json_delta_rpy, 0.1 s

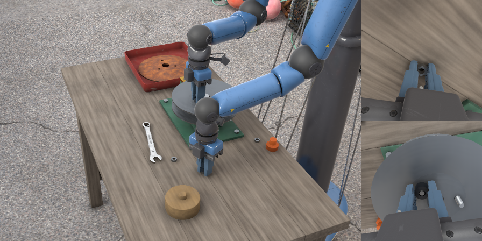R 424 -19 137, 0 0 -100, 3 -100 0, 23. L 489 190 14, 0 0 -100, 44 -90 0, 16. Base. Camera 980 1178 994, -31 -75 -58, -93 38 1

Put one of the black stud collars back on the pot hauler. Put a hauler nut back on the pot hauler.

{"right": {"position": {"x": 0.3, "y": 0.2, "z": -3.9}, "grip": 0.00}, "left": {"grip": 0.00}}
